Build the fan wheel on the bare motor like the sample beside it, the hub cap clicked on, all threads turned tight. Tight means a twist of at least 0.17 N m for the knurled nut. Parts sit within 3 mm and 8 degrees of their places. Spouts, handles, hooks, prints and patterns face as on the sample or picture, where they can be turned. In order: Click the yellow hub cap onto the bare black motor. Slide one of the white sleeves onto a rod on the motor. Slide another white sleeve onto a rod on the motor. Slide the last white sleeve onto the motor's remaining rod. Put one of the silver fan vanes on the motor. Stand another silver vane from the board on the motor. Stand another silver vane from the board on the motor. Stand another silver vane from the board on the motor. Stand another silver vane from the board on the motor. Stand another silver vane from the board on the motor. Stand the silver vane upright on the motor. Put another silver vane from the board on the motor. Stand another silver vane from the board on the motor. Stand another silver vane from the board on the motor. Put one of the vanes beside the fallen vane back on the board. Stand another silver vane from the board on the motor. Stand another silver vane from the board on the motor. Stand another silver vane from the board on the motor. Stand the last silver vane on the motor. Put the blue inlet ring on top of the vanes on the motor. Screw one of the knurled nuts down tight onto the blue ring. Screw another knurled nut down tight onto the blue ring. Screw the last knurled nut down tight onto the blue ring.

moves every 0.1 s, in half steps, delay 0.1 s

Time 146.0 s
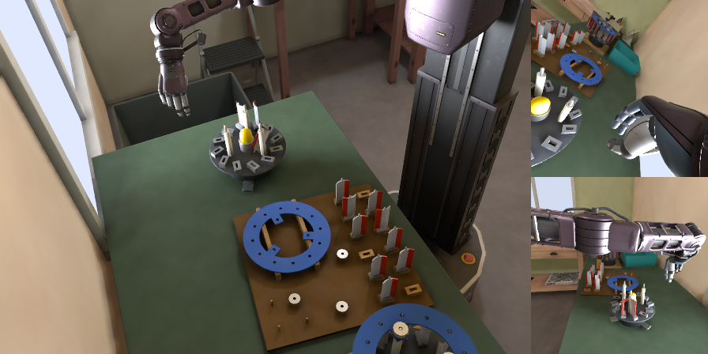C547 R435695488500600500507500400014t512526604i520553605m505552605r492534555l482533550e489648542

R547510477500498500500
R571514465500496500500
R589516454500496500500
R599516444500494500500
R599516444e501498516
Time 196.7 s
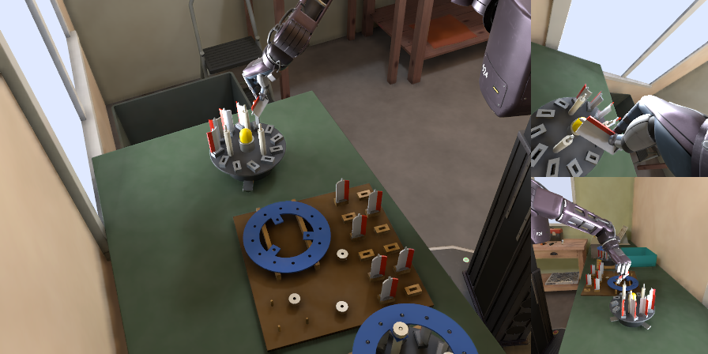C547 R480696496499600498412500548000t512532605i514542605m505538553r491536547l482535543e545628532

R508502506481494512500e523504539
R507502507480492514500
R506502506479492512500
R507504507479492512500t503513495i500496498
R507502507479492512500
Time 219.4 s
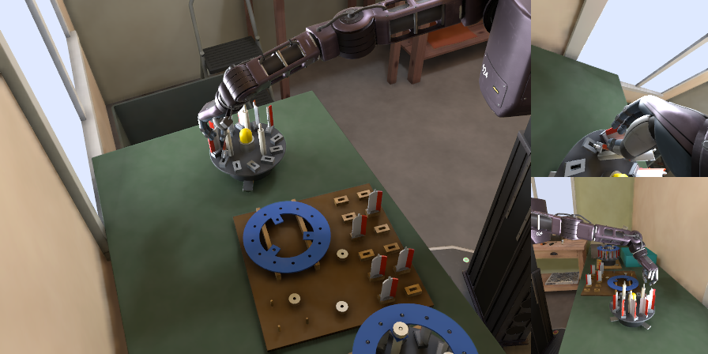C547 R453708475505600504410503543014t513526604i520553605m505553606r492534555l482533549e536652486

R504494499
R504480499e500482500
R501462499e500464497
R503452497e499456501
R503450497e500456506
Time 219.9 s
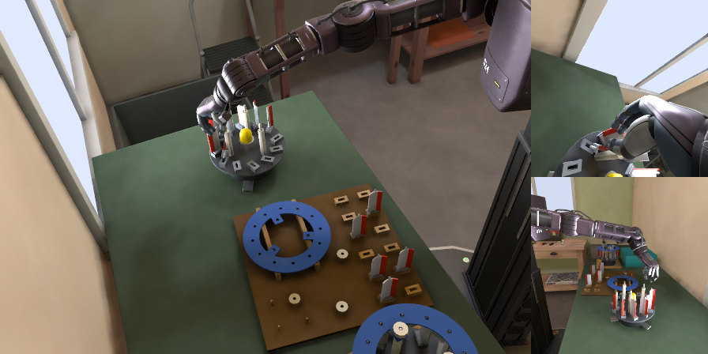C547 R453702475505600505410503543014t513526604i520553605m505553606r492534556l483533550e535646487

R504456499e500462503
R503472500e503468492
hold
hold
hold
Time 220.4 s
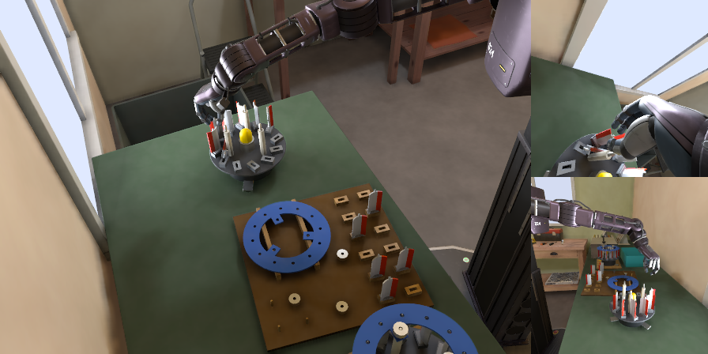C547 R454696475505600505410503543014t513526604i520553605m505553606r492534556l483533550e536639487

hold
hold
hold
B500497506
B500493519
B500487535
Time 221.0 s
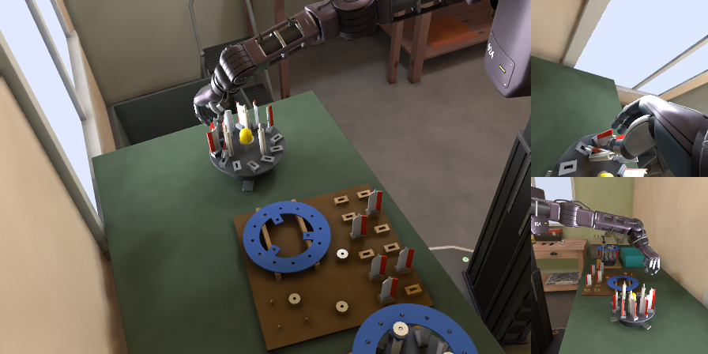C547 R453696472505600505409503541014t513526604i520553605m505553606r492534556l483533550e535639486

B501482549
B502478559
B502475566
B501473570
B502473572
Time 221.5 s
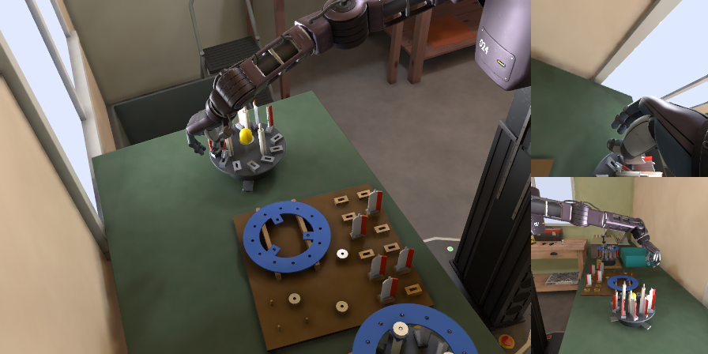C547 R452696444504600506402503519014t513526604i520553605m505553606r492534556l483533550e529639475

B502474569
B502476564
B501480554
B501485542
B500490528
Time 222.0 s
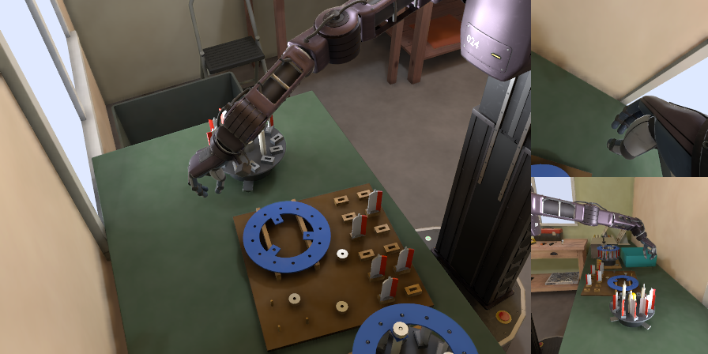C547 R457696417503600506400503498014t513526604i520553605m505553606r492534556l483533550e525639464

B500495513
hold
hold
hold
hold
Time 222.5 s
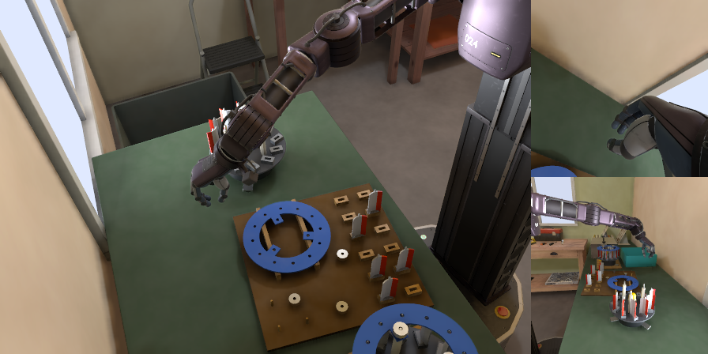C547 R458696414502600506400503495014t513526604i520553605m505553606r492534556l483533550e525639463

R520502498500492500500
R538506494500482500500
R557508493499470501500
R569512492497464500500
R578512489497462500500
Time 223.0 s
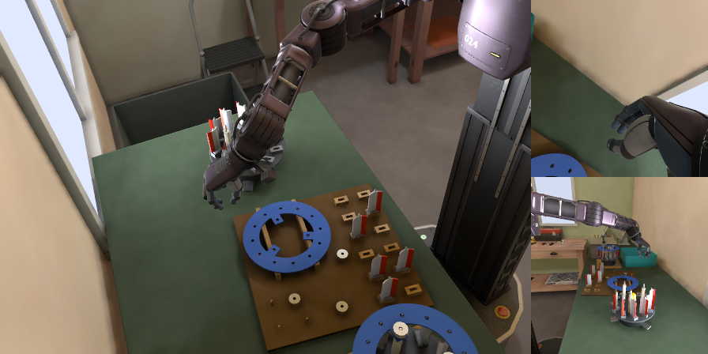C547 R468698412501600506403502477014t513526604i520553605m505553606r492534556l483533550e517639477

R578514486499462499500
R577514485500462500500
R575514486499462499500e491498525
R575512486499462499500e494500525
R575512489499462499500e495504521
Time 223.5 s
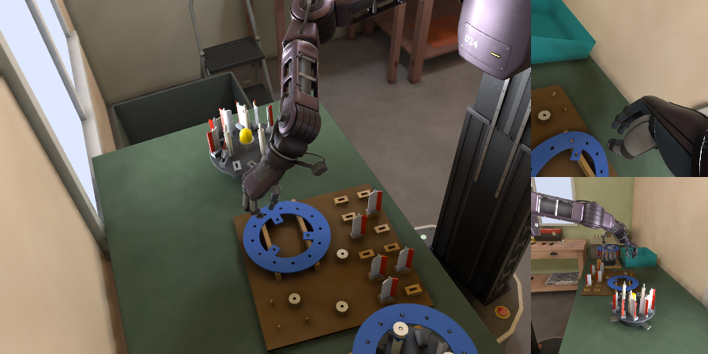C547 R487701409499600505416502446014t513526604i520553605m505553606r492534556l483533550e514640486

R577514487499462499500e497504514
R574514487499462499500e498506513
R572512486499462499500e500508508
R575512486499462499500e500506506
R574514487499462499500
